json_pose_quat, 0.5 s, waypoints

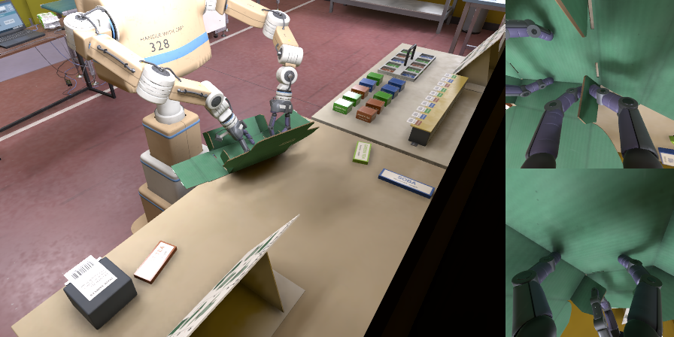R 422 47 18, 39 37 -84, -67 74 1, 90, tips 0 -54 146, 0 53 147. L 481 128 54, 14 -38 -91, 43 85 -29, 0, tips 0 6 144, 0 -8 146. Base. Camera 1100 -811 831, -48 60 -64, 79 62 -1
{"right": {"position": [0.422, 0.047, 0.018], "rotation": [0.261, -0.346, 0.895, 0.104], "gripper": 0.090, "thumb": [0.000, -0.054, 0.146], "index": [0.000, 0.053, 0.147]}, "left": {"position": [0.481, 0.128, 0.054], "rotation": [0.113, 0.206, 0.956, -0.175], "gripper": 0.000, "thumb": [0.000, 0.006, 0.144], "index": [0.000, -0.008, 0.146]}, "base": [0.000, 0.000, 0.000]}

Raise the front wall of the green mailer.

{"right": {"position": [0.422, 0.045, 0.009], "rotation": [0.258, -0.347, 0.896, 0.098], "gripper": 0.089, "index": [0.000, 0.052, 0.148]}, "left": {"position": [0.462, 0.133, 0.021], "rotation": [0.061, 0.210, 0.962, -0.165], "thumb": [0.000, -0.015, 0.132], "index": [0.000, 0.025, 0.125]}}
